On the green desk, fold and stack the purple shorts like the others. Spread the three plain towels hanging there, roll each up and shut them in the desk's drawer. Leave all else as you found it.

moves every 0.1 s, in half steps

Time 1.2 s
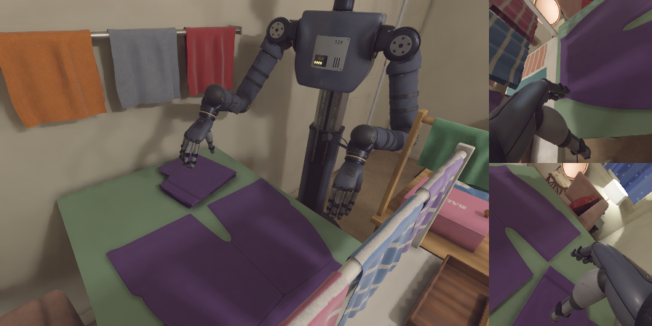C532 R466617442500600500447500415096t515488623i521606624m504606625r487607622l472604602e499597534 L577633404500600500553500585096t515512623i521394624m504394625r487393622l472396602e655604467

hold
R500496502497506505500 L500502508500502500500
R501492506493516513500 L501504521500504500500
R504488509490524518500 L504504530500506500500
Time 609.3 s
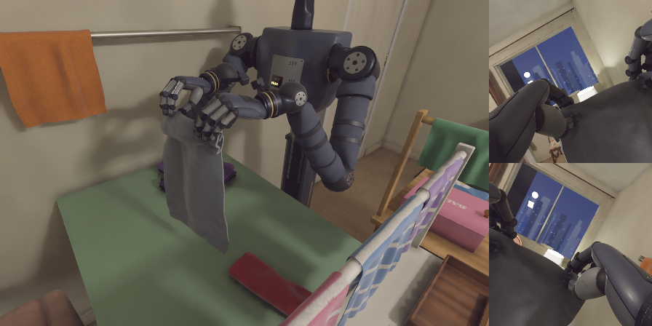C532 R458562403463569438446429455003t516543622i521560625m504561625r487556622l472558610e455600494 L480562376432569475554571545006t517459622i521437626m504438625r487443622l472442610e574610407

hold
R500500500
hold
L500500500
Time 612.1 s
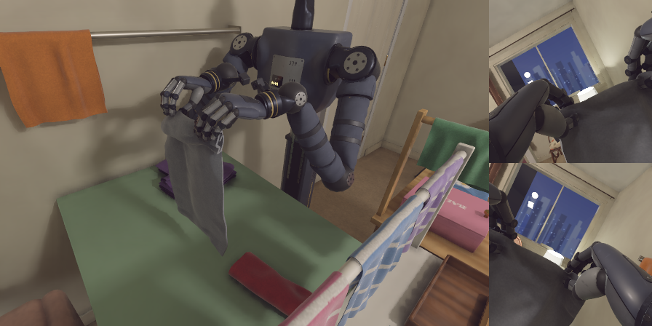C532 R458562402463568437446429455003t516543622i521560625m504561625r487556622l472558610e455600494 L479562375432568474554571545006t517459622i521437626m504438625r487443622l472442610e574610407

R438504447497500503500 L438504447497500503500e483474465
R427508440497500505500 L427510440497500505500e476474470
R431510443495500505500 L433512442497500505500
R439510451495498505500 L441510452497500505500m500506498
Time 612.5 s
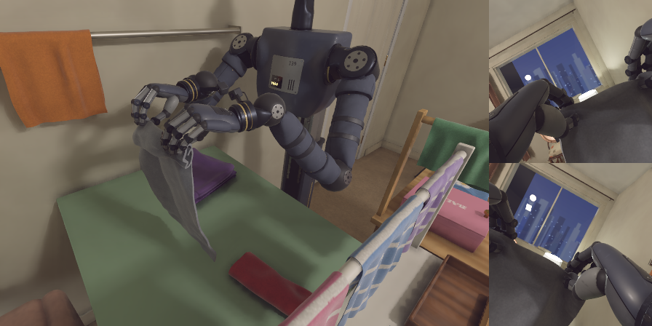C532 R442564389460566436448426457003t516543622i521560625m504561625r487556622l472558610e452597494 L464564362430566473552573543006t517459622i521437626m504438626r487443622l472442610e569605401

R448510459495498505500 L448510457495500505500e479480485
R455514463495500505500 L455514463495500505500e491478477
R459520464 L459520464497498505500e491484484
R462528467500500500500 L462530467500498502500e485488493
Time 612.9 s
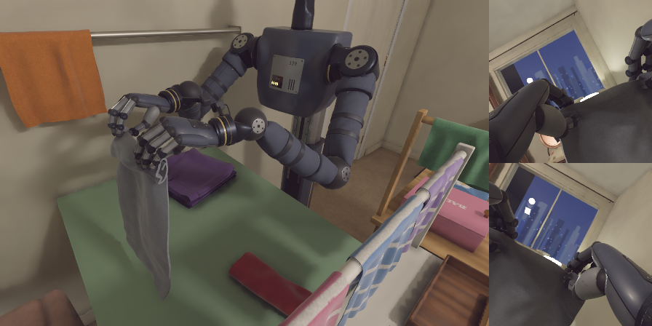C532 R432567381459563434450424458003t516543622i521560625m504561625r487556622l472558610e450596493 L454567354428563471550576542006t517459622i521437626m504438626r487443622l472442610e565601397

R465534472503500497500 L465536472503500497500e482488496
R472542479503500495500 L472542479506500493500e484492498
R482548488506500493500 L483548486506500493500e491500502
R500548500509500490500 L500548500508500492500
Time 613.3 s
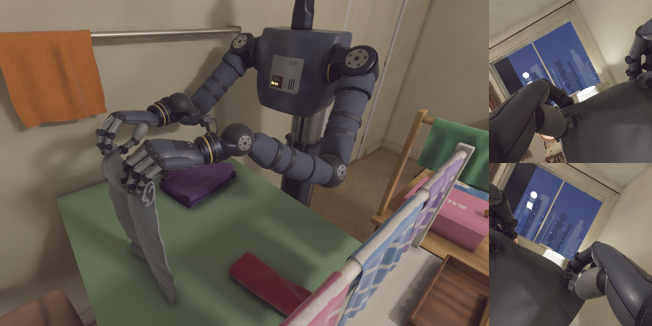C532 R427578377462568437446429455003t516543622i521560625m504561625r487556622l472558610e451596492 L449578350431568474554571545006t517459622i521437626m504438626r487443622l472442610e562599397

R516544512511500488500 L518544512511500488500
R528542523511500486500e504512517 L530542523511500486500
R536544531511500486500e505514522 L536544531511500486500
R538546533511500486500e510518521 L538546533511500486500r500502499
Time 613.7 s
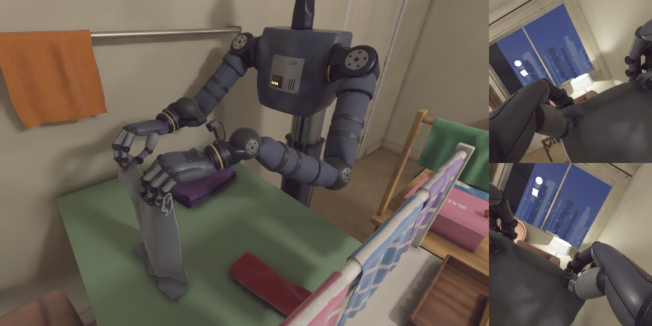C532 R434588382470577443440439449003t516543622i521560625m504561625r487556622l472558610e452599495 L456588355439577481561561551007t517460622i521438626m504438626r487443622l472442610e567602399

R538550533514500485500e512520519 L538550531512500484500
R539554534514500483500e514520520 L540554532514500483500
R543556536514500485500e515520522 L543556536514500485500
R545556537514500485500 L544556539512500484500
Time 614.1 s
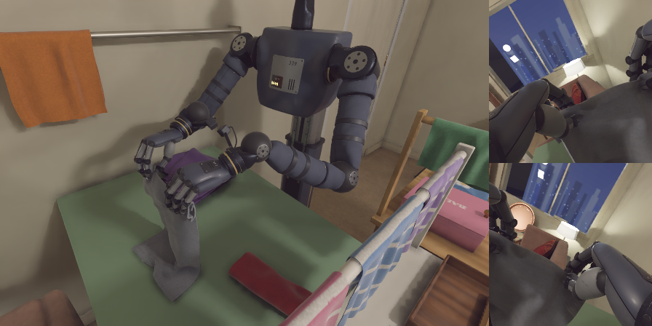C532 R443601390480585451433452444003t516542622i521559625m504561625r487556622l472558610e455603500 L465601363448585488567548556007t517460623i521438626m504438626r487444622l472442610e575607402

R544556539514500485500 L544556539512500484500
R544556539514500485500 L545556537514500485500
R545556537514500485500 L545556537514500483500
R543556535514500485500 L543556536514500485500
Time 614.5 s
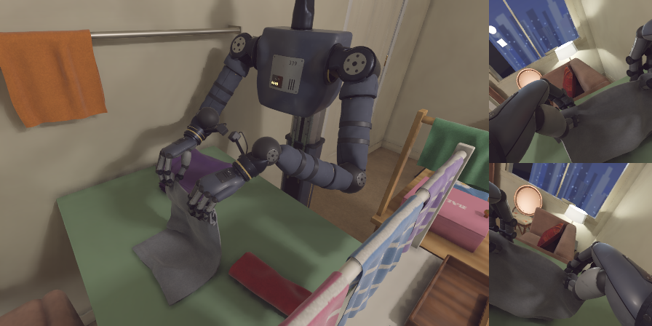C532 R454613399490591460428466440003t516542622i521559625m504561625r487556622l472558610e460609506 L476613372459591497572534561007t517461623i521438626m504439625r487444622l472442610e583611407

R543556536511500486500 L543556536513502487500
R543558536511500486500t501511496e518516529 L543558536512502484500t500487495
R543558536511500486500e517514526 L543558536512500484500i499509497
R543556536513500487500e519514525 L541556536511500486500
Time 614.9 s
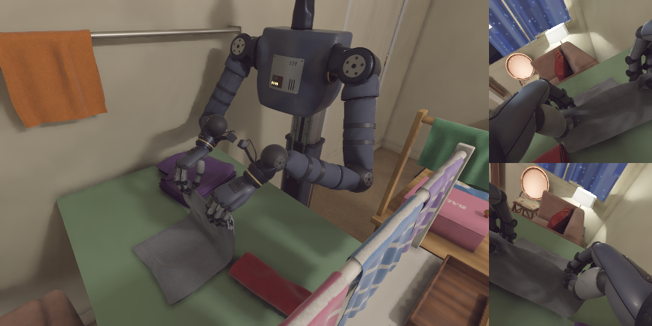C532 R464627407500595468425479437003t515542622i521559625m504561625r487556622l472558610e465613513 L486627381469595506575521563007t516461623i521439625m504439625r487444622l472442610e591614411

R541552534513500487500m500496499e519512523 L541552534511500486500
R538546531511500486500l500499500 L538548531511500486500
R536542531511500486500 L535542528511500486500
R533536528511500488500r500499500 L533536526511500488500
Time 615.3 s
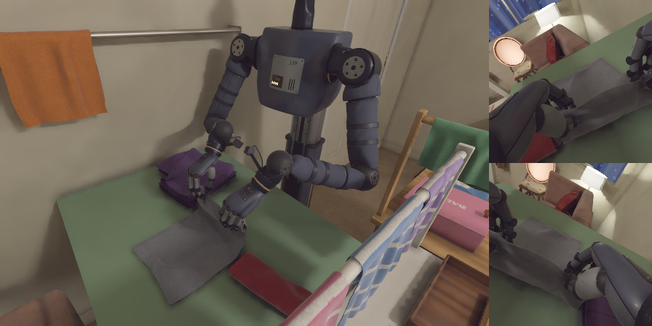C532 R473637415510597477423493436003t515542623i521559625m504560625r487556622l472557610e469615518 L495637388479597514576507564007t516461623i521439625m504439625r487444621l472442610e598615415

R529532525509500490500 L531532526509500490500
R528528523509500490500 L528528523509500490500
R526524522509500490500 L526524522509500490500
R524520520509500490500 L522520519509500490500
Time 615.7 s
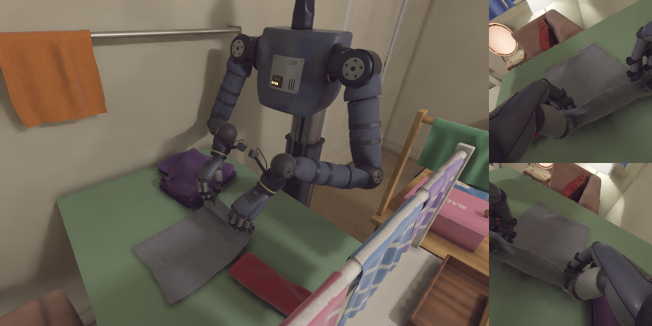C532 R479643420518597483423503436003t515541623i521559625m504560625r487555622l472557610e473617521 L501643393486597520577498564007t516462623i521440625m504440625r487444621l472442610e602615418

R519516517508500492500 L521516517508500492500
R510508509 L512508511503500495500
L503502503
Rt502512495
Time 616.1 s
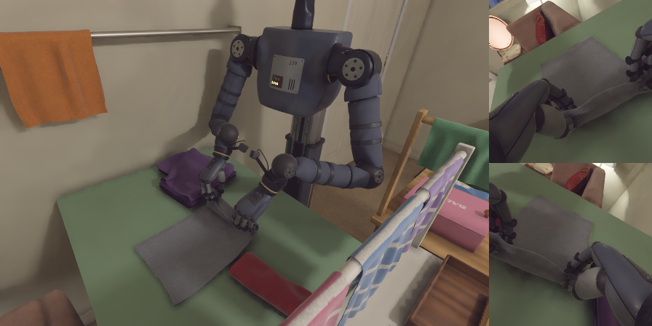C532 R481644422520597486423507436003t515541623i521559625m504560625r487555622l472557610e474617522 L503645395489597522576494564007t516462623i521440625m504440625r487444621l472442610e603615418

hold
hold
hold
R498506500506500493500 L498506498506500493500
R497512497509500488500 L497512497511500488500
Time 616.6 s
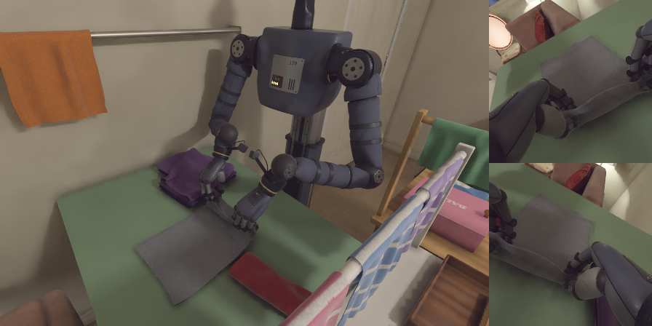C532 R481645422522597487423509436003t515541623i521559625m504560625r487555622l472557610e474617521 L503645395491597524576491564007t516462623i521440625m504440625r487444621l472442610e602615418

R493514494511500486500 L493512496513500487500
R491512494511500486500 L491512494514500485500
R490510491514500483500e485492474 L490512490514500483500
R486512489517500479500 L487512487515500481500
